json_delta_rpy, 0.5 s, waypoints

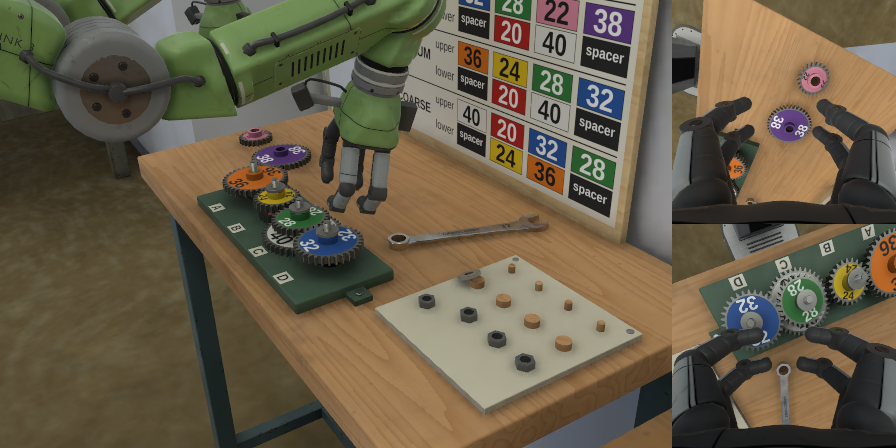R 454 -160 82, -22 23 -95, 35 93 15, 40, tips 19 -27 131, 18 29 131, -18 21 130, -18 -22 130. L 476 241 107, 0 0 -100, 93 36 0, 72, tips 18 44 146, 18 -44 146, -18 -44 146, -18 44 146. Base. Camera 92 -864 466, 39 79 -47, 88 -47 -7

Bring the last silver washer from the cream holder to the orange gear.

{"right": {"position": {"x": 46.2, "y": -90.2, "z": -7.3}, "rotation": {"roll": -12.5, "pitch": -20.2, "yaw": -35.0}, "grip": 0.29, "thumb": {"thumb_x": 0.0, "thumb_y": 1.3, "thumb_z": 0.0}, "index": {"index_x": 0.0, "index_y": -3.0, "index_z": 0.0}, "middle": {"middle_x": 0.0, "middle_y": 3.7, "middle_z": -0.2}, "ring": {"ring_x": 0.0, "ring_y": -3.4, "ring_z": 0.7}}, "left": {"position": {"x": 0.3, "y": 0.2, "z": -0.2}, "grip": 0.58, "thumb": {"thumb_x": 0.0, "thumb_y": 0.1, "thumb_z": 0.0}, "index": {"index_x": 0.0, "index_y": -0.9, "index_z": 0.0}, "middle": {"middle_x": 0.0, "middle_y": -0.9, "middle_z": 0.0}, "ring": {"ring_x": 0.0, "ring_y": -0.1, "ring_z": 0.0}}, "base": {"forward": -0.6, "left": 0.1, "turn_left": 0.0}}
